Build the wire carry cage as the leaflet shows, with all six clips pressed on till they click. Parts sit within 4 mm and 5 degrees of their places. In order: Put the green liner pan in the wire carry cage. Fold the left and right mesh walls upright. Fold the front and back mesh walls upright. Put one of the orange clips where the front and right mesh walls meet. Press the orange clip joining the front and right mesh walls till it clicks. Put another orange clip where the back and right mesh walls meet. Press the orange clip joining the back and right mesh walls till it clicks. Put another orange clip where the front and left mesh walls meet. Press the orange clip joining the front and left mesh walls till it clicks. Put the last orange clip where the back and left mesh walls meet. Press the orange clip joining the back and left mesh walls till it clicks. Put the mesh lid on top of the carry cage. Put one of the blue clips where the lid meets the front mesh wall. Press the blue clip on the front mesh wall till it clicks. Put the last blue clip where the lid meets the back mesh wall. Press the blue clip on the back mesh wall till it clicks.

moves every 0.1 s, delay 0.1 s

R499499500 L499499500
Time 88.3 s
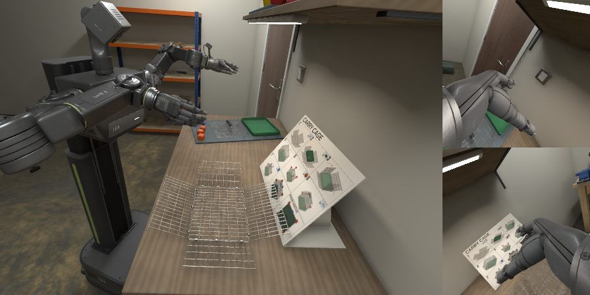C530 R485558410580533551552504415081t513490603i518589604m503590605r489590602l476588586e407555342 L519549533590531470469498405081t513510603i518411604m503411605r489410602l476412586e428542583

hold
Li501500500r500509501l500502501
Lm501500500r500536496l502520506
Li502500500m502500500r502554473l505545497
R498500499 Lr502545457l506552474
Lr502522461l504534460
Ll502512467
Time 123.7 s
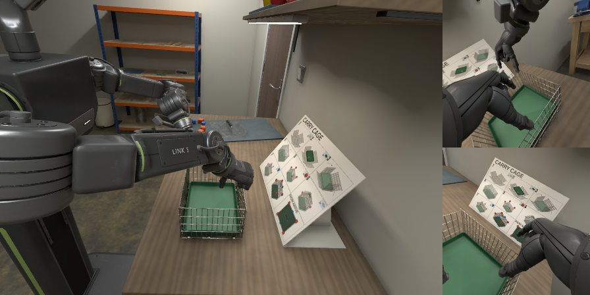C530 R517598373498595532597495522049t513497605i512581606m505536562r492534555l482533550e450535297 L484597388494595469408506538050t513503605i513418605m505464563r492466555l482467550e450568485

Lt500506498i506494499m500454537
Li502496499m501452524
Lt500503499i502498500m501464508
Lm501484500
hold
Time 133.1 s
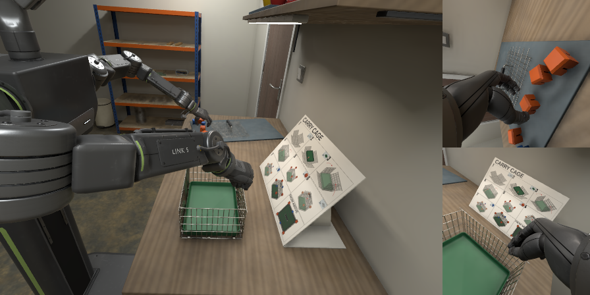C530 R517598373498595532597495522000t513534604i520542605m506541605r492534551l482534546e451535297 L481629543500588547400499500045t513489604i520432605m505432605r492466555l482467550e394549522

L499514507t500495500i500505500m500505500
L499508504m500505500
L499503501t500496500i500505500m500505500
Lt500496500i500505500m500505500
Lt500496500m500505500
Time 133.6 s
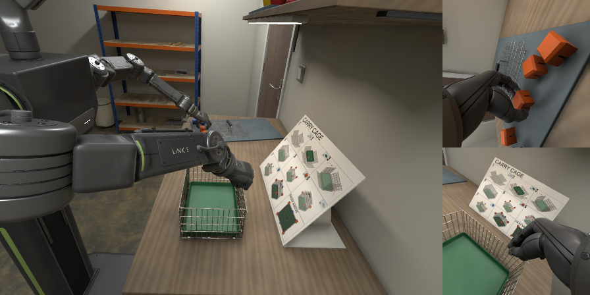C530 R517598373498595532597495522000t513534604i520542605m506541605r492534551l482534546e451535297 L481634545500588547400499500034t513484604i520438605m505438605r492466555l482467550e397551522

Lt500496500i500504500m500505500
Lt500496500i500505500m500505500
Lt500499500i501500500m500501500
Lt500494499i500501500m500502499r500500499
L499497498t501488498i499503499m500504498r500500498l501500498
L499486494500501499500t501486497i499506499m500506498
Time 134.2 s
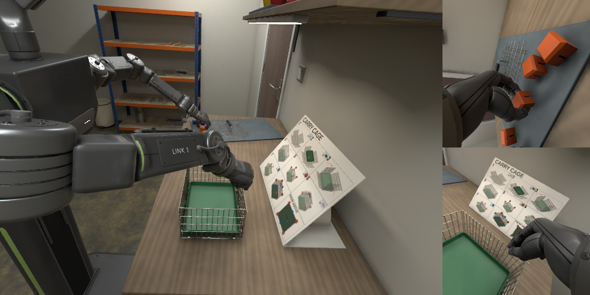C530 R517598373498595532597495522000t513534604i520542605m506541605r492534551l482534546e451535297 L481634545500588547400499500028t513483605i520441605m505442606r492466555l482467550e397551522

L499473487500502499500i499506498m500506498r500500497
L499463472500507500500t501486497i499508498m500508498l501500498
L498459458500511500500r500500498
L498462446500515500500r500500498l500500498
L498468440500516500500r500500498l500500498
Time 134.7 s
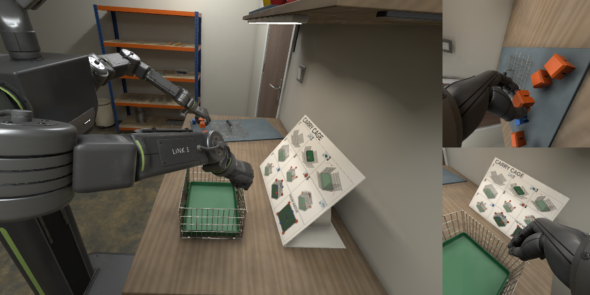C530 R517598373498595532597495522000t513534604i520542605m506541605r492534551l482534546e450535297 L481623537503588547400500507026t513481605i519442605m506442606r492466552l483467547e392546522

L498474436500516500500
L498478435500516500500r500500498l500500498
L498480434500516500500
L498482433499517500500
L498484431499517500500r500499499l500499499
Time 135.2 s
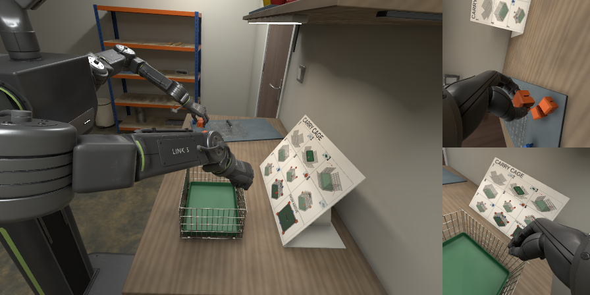C530 R517598373498595532597495522000t513534604i520542605m506541605r492534551l482534546e451535297 L481612510515588545405500530026t513481605i519442605m506442606r492467549l482467544e388542522

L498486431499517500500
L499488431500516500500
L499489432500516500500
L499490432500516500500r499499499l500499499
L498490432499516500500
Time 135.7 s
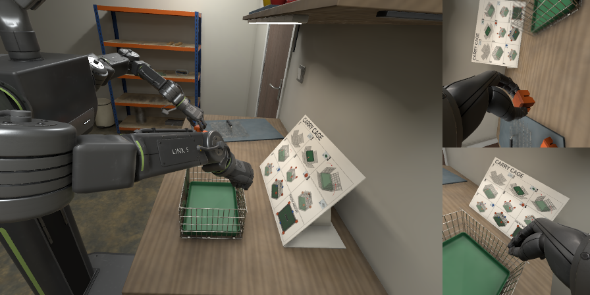C530 R517598373498595531597495522000t513534604i520542605m506541605r492534551l482534546e451535297 L480606481525588540415500553026t513481605i519442605m506442606r492466548l482466543e394547522

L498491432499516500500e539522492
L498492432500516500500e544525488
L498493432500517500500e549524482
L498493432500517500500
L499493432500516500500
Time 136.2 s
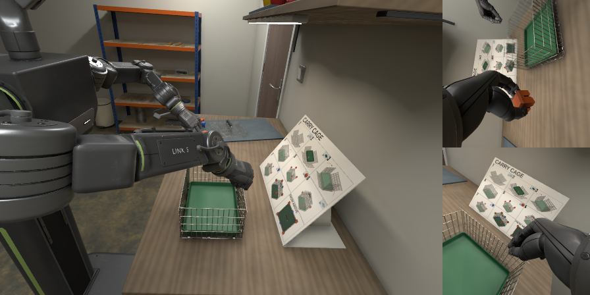C530 R517598373498595531597495522000t513534604i520542605m506541605r492534551l482534546e451535297 L480603451534588533430500572026t513481605i519442605m506442606r491465547l482465543e411557518

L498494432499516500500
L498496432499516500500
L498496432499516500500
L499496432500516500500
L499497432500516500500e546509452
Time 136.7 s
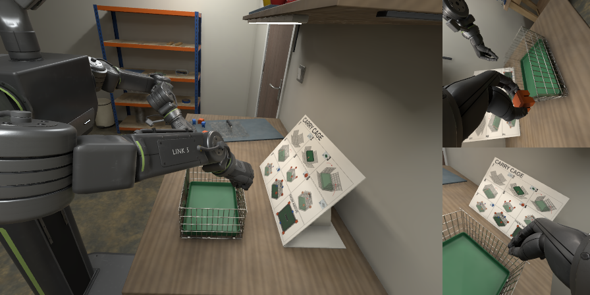C530 R517598373498595532597495522000t513534604i520542605m506541605r492534551l482534546e451535297 L479600421541588524450500587026t513481605i519442605m506442606r491465547l482465543e434568503

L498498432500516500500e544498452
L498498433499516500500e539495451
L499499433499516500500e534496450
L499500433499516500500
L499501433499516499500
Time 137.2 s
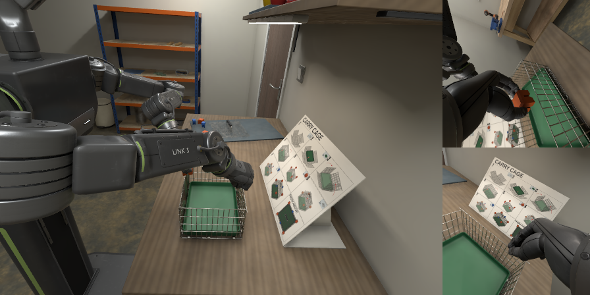C530 R517598373498595532597495522000t513534604i520542605m506541605r492534551l482534546e450535297 L479600391545588514472499596026t513481605i519442605m506442606r491465547l482465543e452569481

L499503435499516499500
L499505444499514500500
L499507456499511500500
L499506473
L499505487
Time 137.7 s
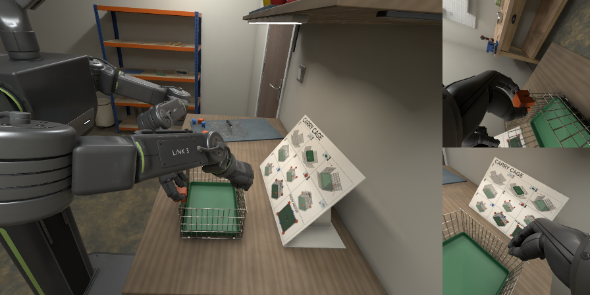C530 R517598372498595532597495522000t513534604i520542605m506541605r492534551l482534546e450535297 L479601363547588504494499600026t513481605i519442605m506442606r491465547l482465543e460570459

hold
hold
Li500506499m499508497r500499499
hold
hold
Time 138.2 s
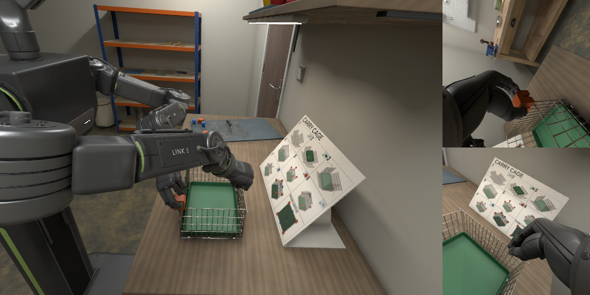C530 R517598373498595532597495522000t513534604i520542605m506541605r492534551l482534546e450535297 L478603360547588502496500600026t513481605i519442605m505442606r491465547l482465543e460571456

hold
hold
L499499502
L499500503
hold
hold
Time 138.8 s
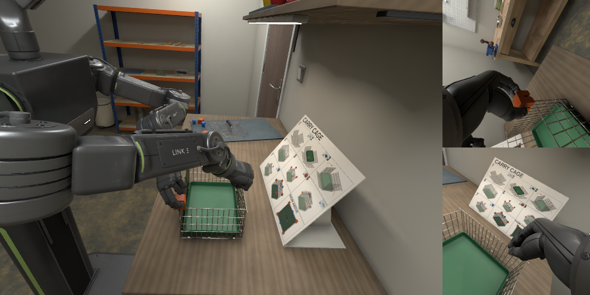C530 R517598373498595532597495522000t513534604i520542605m506541605r492534551l482534546e450535297 L479603360547588502496500600026t513481605i520442605m505443605r491464547l482465542e460571457

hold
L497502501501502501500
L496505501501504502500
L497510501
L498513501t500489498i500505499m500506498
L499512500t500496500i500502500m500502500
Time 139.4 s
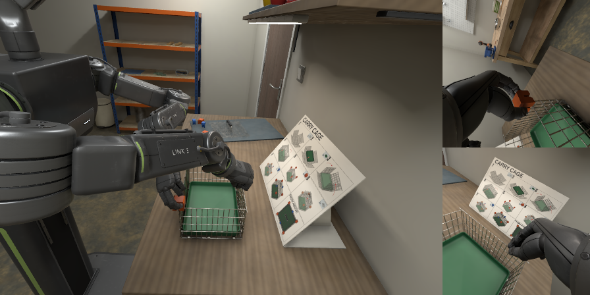C530 R517598373498595532597495522000t513534604i520542605m506541605r492534551l482534546e450535297 L478605361545589501499499600026t513481605i520442605m505443605r491464547l482465542e460571457

L499508501t500501500i500499500m500499500
L499502501t500501500i500499500m500499500
L499497501t500502500i500498500m500498500
L498488501t500502500i500497500m500498500
R498500501499499500500 L498481504t500505500i500494500m500494500r500501501l500500501
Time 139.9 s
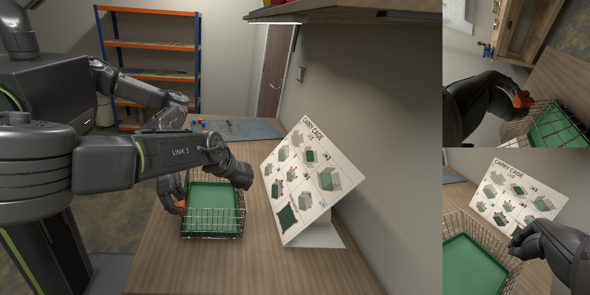C530 R517598373498595532597495522000t513534604i520542605m506541605r492534551l482534546e450535297 L478608360545589501500499600030t513483605i520440606m505441606r491464547l482465542e459573457

R492500499498496499500 L498476520500496500500t500506500i500492500m500492500l501502502
R484500496496492498500 L499476539500492500500r500500504l500501504e497486532
R475500494495488497500 L499482556500487500500r500501504l501502504e490490546
R468500492493484497500 L498489563500485500500r500501506l500501505e484493552
R465501490492482497500 L498496566500484500500e478496554
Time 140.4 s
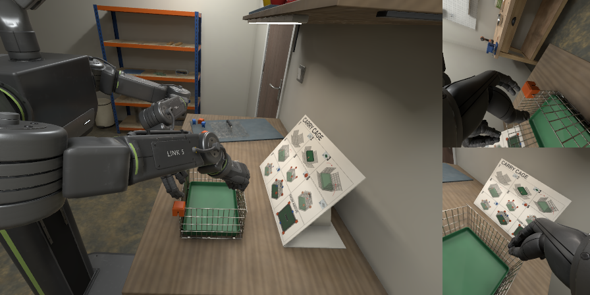C530 R513598371497596528595494530000t513534604i520542605m506541605r492534551l482534546e449534295 L478599371545589504492499600044t513489605i520432606m505432606r492465550l482467546e459568466

R464501489492481497500 L498500567500484500500r500500504
R464501489492481497500 L498503567501484500500r500500502
R464501490492481497500 L499504567501484500500l501500501
R463501490492481497500 L499506567501484501500
R463502489492482497500e485494487 L499507567500484501500
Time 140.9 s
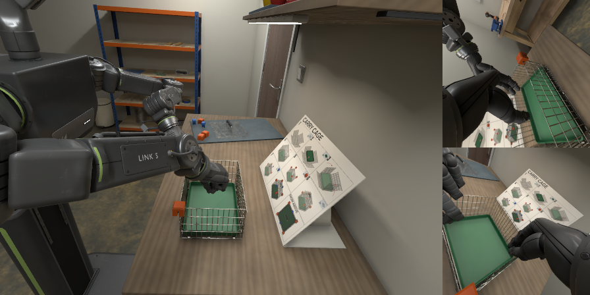C530 R498599366496599515583494555000t513534604i520542605m506541605r492534551l482534546e442531287 L478599400543589514469500595045t513490605i520432606m505432606r492466555l482468549e447567490

R463502489492482497500e484496486 L498507566500484500500
R464502489492482497500e484503485 L498507566500484500500
R468501491493484497500e486506487 L498508566501484500500
R474501492495487498500 L499509565501484500500
R483501495497492499500 L499510565501484500500
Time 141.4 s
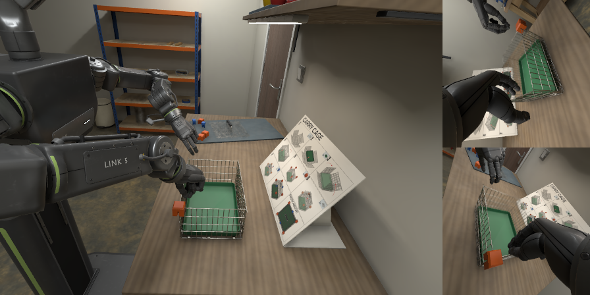C530 R483600362499600503565498576000t513534604i520542605m506541605r492534551l482534546e434531280 L478602430538590523447500585045t513490605i520432606m505432606r492466555l482468550e426562510

R490500497 L499510565500484500500
R495500499 L499511565500484500500
L499512565500484500500
L499512564500484500500
L499512564500484500500
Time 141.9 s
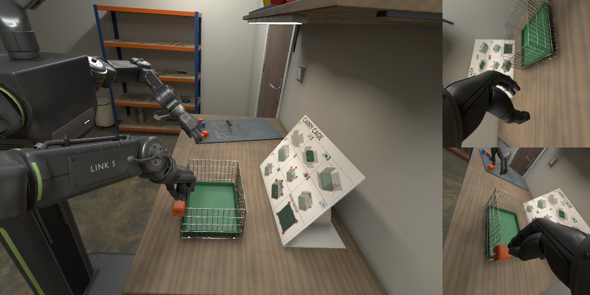C530 R478600360500600500560500580000t513534604i520542605m506541605r492534551l482534546e432532278 L478607459531590532428500570045t513490605i520432606m505432606r492466555l482468550e404553520

L499513564500484500500
L499514564501484500500
L500515564501485500500
L500517563500485500500
L500519562500484500500
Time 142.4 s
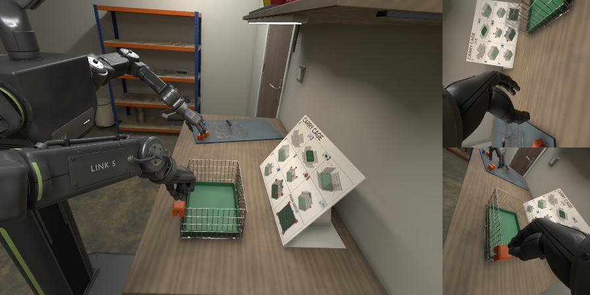C530 R478600360500600500560500580000t513534604i520542605m506541605r492534551l482534546e432532278 L479613487522590538414500550045t513490605i520432606m505432606r492466555l482468550e392546522

L500522559500484500500
L500522549501487500500
L500521537501490500500
L500515522
L499509510500497500500
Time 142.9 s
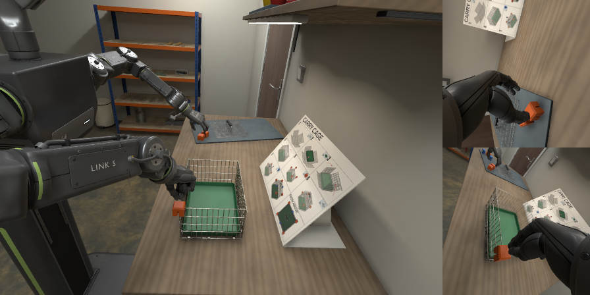C530 R478600360500600500560500580000t513534604i520542605m506541605r492534551l482534546e432532278 L479623511514590542405500531045t513490605i520432606m505432606r492466555l482468550e390545522

L499503503
hold
hold
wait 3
L499499497
hold
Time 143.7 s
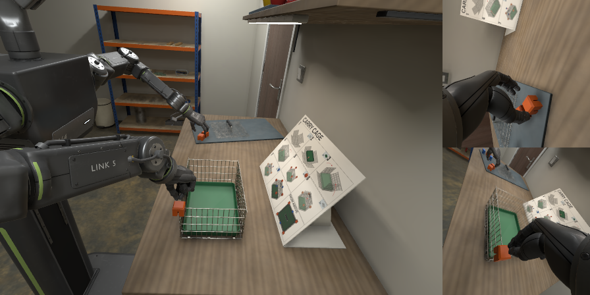C530 R478600360500600500560500580000t513534604i520542605m506541605r492534551l482534546e432532278 L479625514513590542404500529045t513490605i520432606m505432606r492466555l482468550e391546522

hold
hold
hold
R499509500 L501508503
R499517500 L502516506
R499520500 L502521508
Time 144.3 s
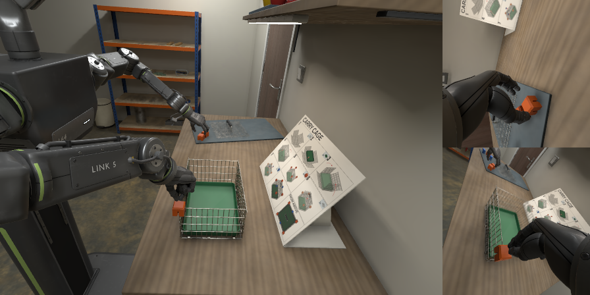C530 R478602360500600500560500580000t513534604i520542605m506541605r492534551l482534546e432532279 L480627514513590542404500529045t513490605i520432606m505432606r492466555l482468550e391546522

R499516500 L502519508t500498500i500503500m500504500
R499511500 L501514506t500495500i500505500m500506500
R499510500t501506498i499497499m499498499 L500508504
R500511500t501511496i499495498m499496498 L500504501t500495500i500506500m500506500
Rt502514495i499494498m499495497r500501498l500501498 L501502500t500495500i500506500m500506500
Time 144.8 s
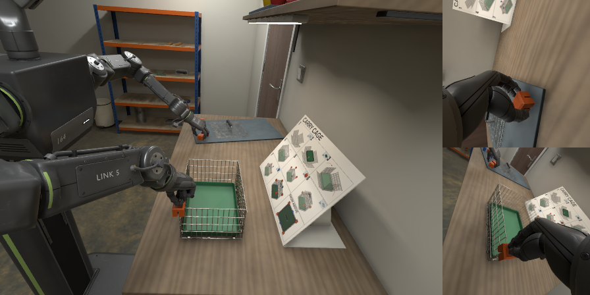C530 R478606361500600500559499580000t512534604i519541605m505541605r492534551l482534546e434535279 L480634517513590542404500529036t513486605i520436606m505438606r492466555l482468550e395549522

R501511499 Lt500495500i500506500m500506500
Lt500495499i500506499m500506499
Rr499501498l500501498 Lt500499499i500507499m500501499
R501511500i498496498 Lt500495499i499503500m500503499
Lt500488498i499503499m500505498r500500498l500499499
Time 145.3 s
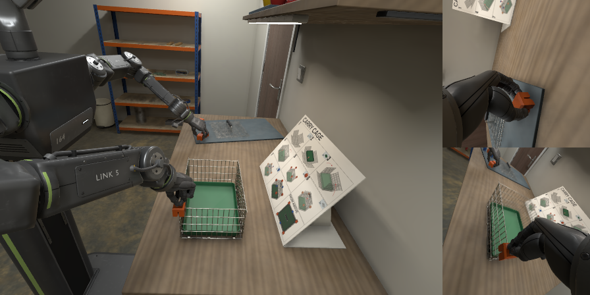C530 R478606361500600500559500580000t512535604i520539605m505540604r492536548l482535543e434535280 L480634517513590542404500529028t513484605i521444605m505443606r492466555l482468550e395550522

Lt501483497i499505499m500507498l500500498
Lt501483496i499506498r500500497
L502500500i499507498m500508497l501500498
L503501501r500500498l501500498
Li499508498r500500498
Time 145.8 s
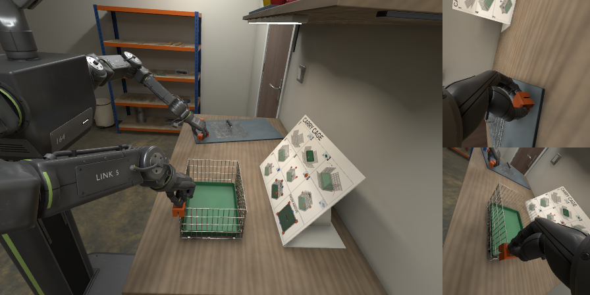C530 R478606361500600500559500580000t511535604i519539604m505540604r491536547l482535543e434535280 L480634517513590542404500529026t513481605i520443605m505443606r492466553l483467548e395550522

Lr500500498l500500498
hold
Lr500500498l500500498
hold
L503497498
R502512500 L504486492500501500500r500499498l500499499
R502513500 L507475483500503500500
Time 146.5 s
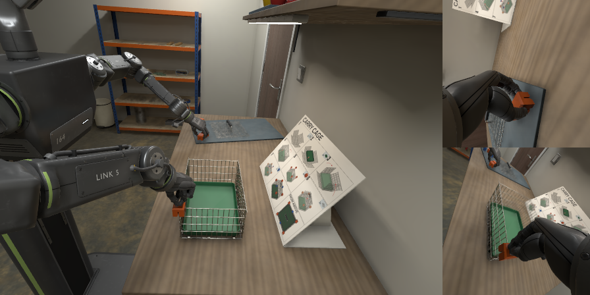C530 R478606361500600500559500580000t511535604i519539604m505540604r491536547l482535543e434535280 L481633517513590542404500529026t513481605i520443605m506443605r492466549l482467544e395550522

L510467468500507500500
R502514500 L515466454500512501500
L518469445500514501500
R502512500 L519472441500515500500
R502505500 L520476439500515500500
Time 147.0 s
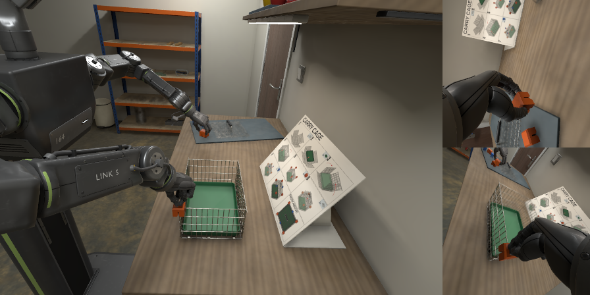C530 R478606361500600500559500580000t511535604i519539604m505540604r491536547l482535543e434535280 L485619500518590540409500542026t513481605i520443605m506443605r492465548l482466544e395549522

R502497500 L520479439500515500500e526512496
R501487500 L520481438500515500500e531512494
R500480500t502512495 L518482438500515500500e536511491
R497481500 L516482436500515500500
R497488499 L515483436500515500500
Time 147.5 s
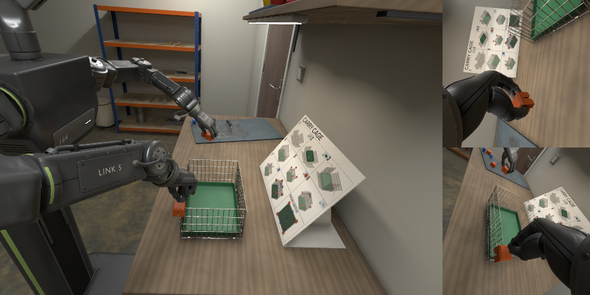C530 R479602361500600500559500580000t512537604i519541605m505541604r491536547l482535543e433533279 L494611473527590535421500561026t513481605i520443605m506443605r492465548l482466544e407554520

L516484435499515500500
L518486436499515500500
Rt502510496r500500499 L518488436500515500500
R499500500t501502500i500499500m500499500r500501499 L518488436500515500500
Rt501501499r500500501l501499501 L517488435500515499500t502485496i499507498r500499499l500499499e546505468
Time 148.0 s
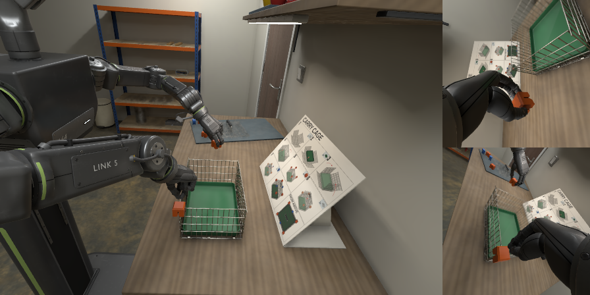C530 R479600361500600500560500580000t512536604i520541605m505541604r491536547l482535543e432532279 L502605444533590528437499578026t513481605i520443605m506443605r492465548l482466544e426560511

Rr500499502l501499502 L517489435499515499500
Rm500499499r500499503 L517490436499515499500
Rl500499502 L518491436499515500500
L518492436500515500500
Rr500500501 L518493435500515499500
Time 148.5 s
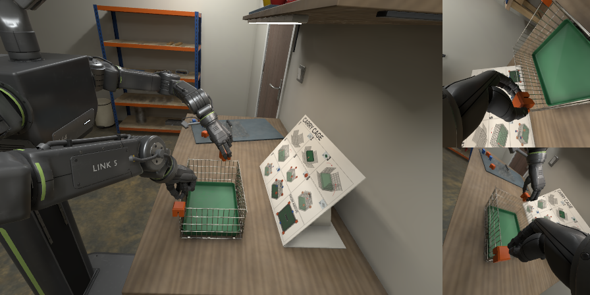C530 R479600361500600500560500580000t513535604i520541605m505541605r491535550l482534545e432532279 L510600415539590519456500590026t514481604i520443605m506443605r492465547l482465543e445562495

Rt501504499 L517494435500515499500
L517495436499515499500
Rl501500501 L517497436499515500500e526496444
L518498436499515499500e522495442
L518501436499515499500
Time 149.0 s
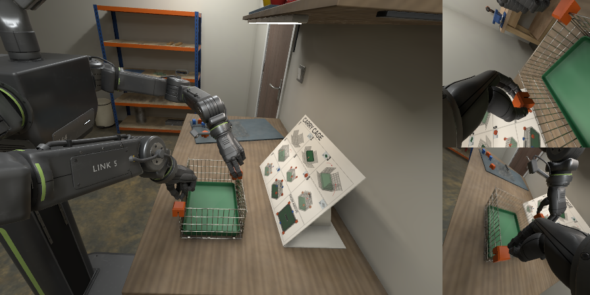C530 R479600361500600500560500580000t513535604i520541605m505541605r491535550l482534546e432532279 L518598386542590510478499597026t514481604i520443605m506443605r492465547l482465543e459561472

L518505440499514499500
L514510450499512499500
L510512464499509499500
L505510480
L503507493
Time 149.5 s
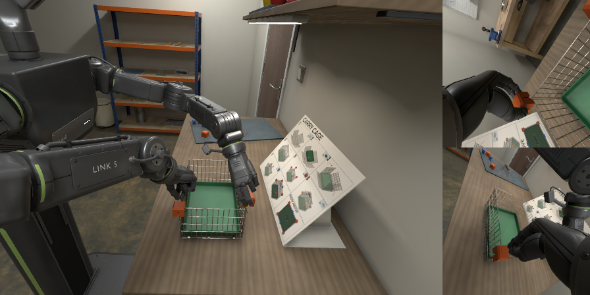C530 R479600360500600501560500580000t513535604i520541605m505541605r491535551l482534546e432532279 L524602363543590502496500600026t514481604i520443605m506443605r492465547l482465543e463561447

hold
hold
L498500501
hold
Lt500485497r499499500
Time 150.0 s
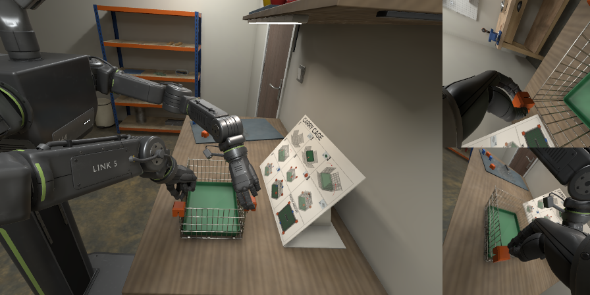C530 R479600361500600501560500580000t513535604i520541605m505541605r491535551l482534546e432532279 L525603362544590501497500600026t514481604i520443605m506443605r492465547l482465543e463562445

hold
hold
R499500502 L498499502
R499500503 L497499502
L496499502
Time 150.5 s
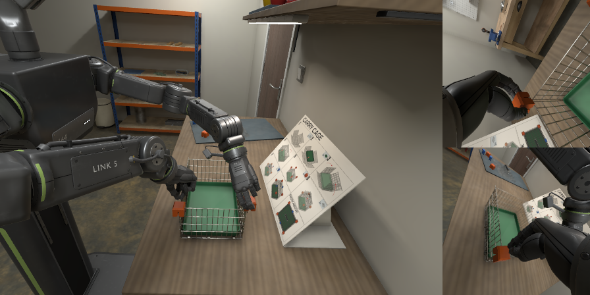C530 R479600361500600501560500580000t513535604i520541605m505541605r491535551l482534546e432532279 L525603362544590501497500600026t513482605i520443605m506443605r491464547l482465543e463562445

L497499502
hold
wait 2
R498508501
R497516501
R498519501e507506505
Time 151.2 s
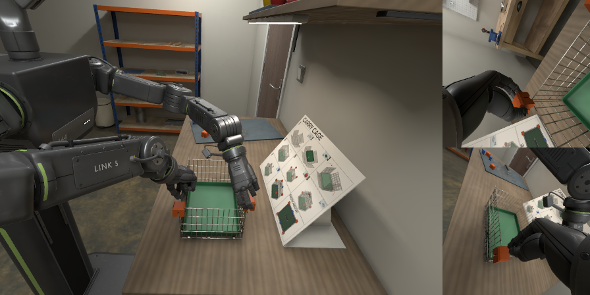C530 R479601361500600501560500580000t513535604i520541605m505541605r491535551l482534546e433533279 L524603362544590501497500600026t513482605i520443605m506443605r491464547l482465543e463562445

R499516501
R500511502
R499508502
R499510501t501508498i499497499m500496499
R500510501t502513495i498494497m500494497r500500499l500500499
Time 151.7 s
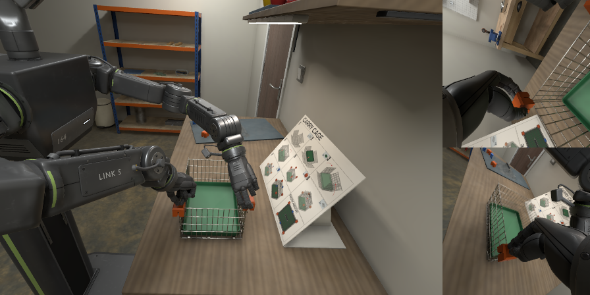C530 R478606361500600501560499580000t512535604i520541605m505541605r491535551l482534546e434534280 L524603362544590501497500600026t513482605i520443605m506443605r491464547l482465543e463562445

R500511501r500500498l500500498
hold
Rt502512496r500501498l500501498
Rr500501498
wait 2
R500512501
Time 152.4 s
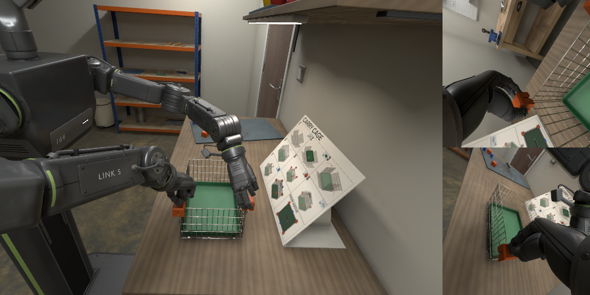C530 R478606361500600500560500580000t512535604i519540604m506540604r492536547l482535543e435534280 L524603362544590501497500600026t513482605i520443605m506443605r491464547l482465543e463563445

R500513501
R500514501
R501515502
hold
R501514501l500500499
R501507501
R500498501
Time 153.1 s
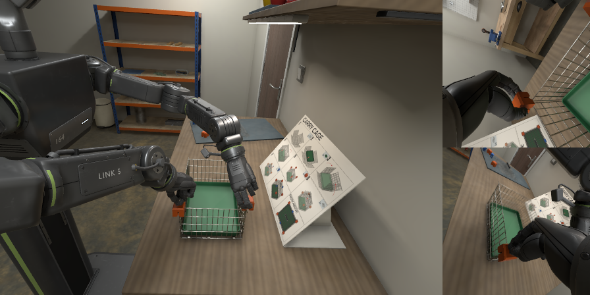C530 R478606361500600500559500580000t512535604i519540604m506540604r492536547l482535543e435534280 L523603362544590501497500600026t513482605i520443605m506443605r491464547l482465543e463563445

R500489502
R499481502
R497480501500500499500i498495498
R496485501
hold
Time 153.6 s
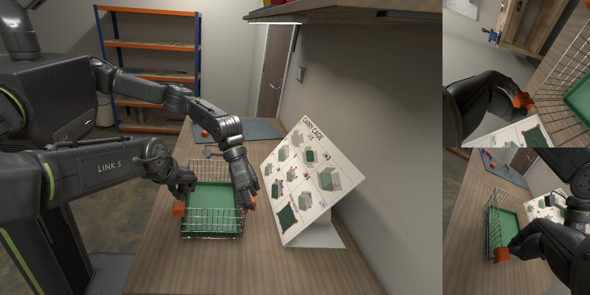C530 R479601361500600500560500580000t513536604i519541605m506540604r492536547l481535542e433532279 L524603362544590501497500600026t513482605i520443605m506443605r491464547l482465543e463562446

hold
hold
R500500501t500503499i500498499m499499499r500501499l500501500
Rt501501499m499500500r500500501l501500501
Ri500499500r500499502l501499502
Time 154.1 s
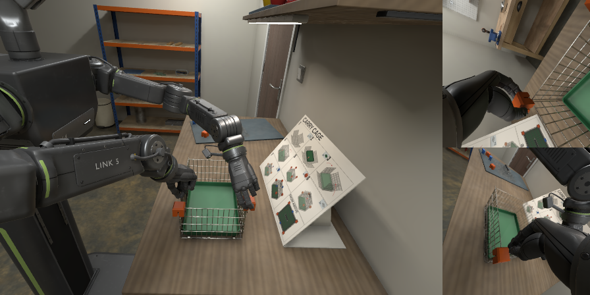C530 R479600361500600500560500580000t513536604i519541605m506541605r492537547l481535542e433532279 L524603362544590501497500600026t513482605i520443605m506443605r491464547l482465543e463562445

Rl501499503 L498503500500502500500
Rr500499502 L498507498500503500500
L498512498500503500500
Ri500498499 L499513500t500488497i500505499m499505498
Rr500500501 L499511501t500496500i500502500m500502500
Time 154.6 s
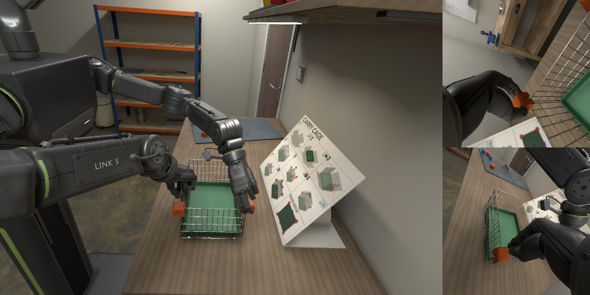C530 R479600361500600500560500580000t513535604i520542605m505541605r492535550l482534545e433532279 L524606361544590500500500600026t513482605i520443605m506443605r491464547l482465543e463564444

Rt501503499 L499507501t500501500i500499500m500499500
L499502501t500501500i500499500
Rm500498499 L499497501t500502500i500498500m500498500
L499489502t500502500i500497500m500497500
R501500501 L498482505t500505500i500494500m500493500r500501501l500500501
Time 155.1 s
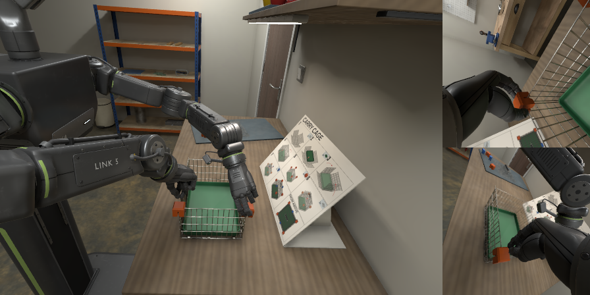C530 R479600361500600500560500580000t513535604i520541605m505541605r492535551l482534546e433532279 L524608361544590500500500600031t513484605i520441605m505441606r491464547l482465543e463565444

R511500501 L493481523500497500500t500507500i500492500m500491500r500500503l501502502
R525500502e513495512 L487484543499494501500t500504500r500502505l500501504e498493547
R541499503 L483490559499491502500r500501503l500501503
R553499503 L482496566499489502500i500498500r500502503
R559499502 L482500567499488503500r500501503l500500503
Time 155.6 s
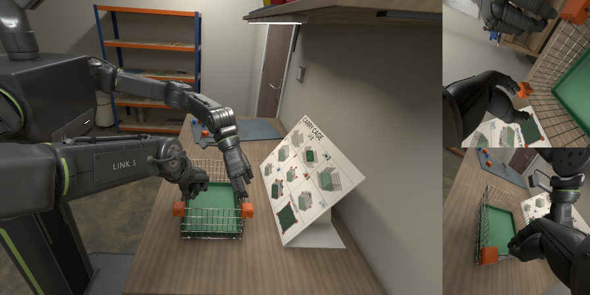C530 R489600361500600500559500580000t513535604i520541605m505541605r492535551l482534546e437531282 L520601376543590503492501600045t513490605i520433605m506432606r491466551l482467546e462562458

R561500501 L481502566499488503500
R562500501 L481502565499488503500
R560500501e528515532 L481503565499488503500r500500502l501500501
R552500502t500503499 L481504566499488503500l501500501
R541500502 L482504566499488503500e465495548
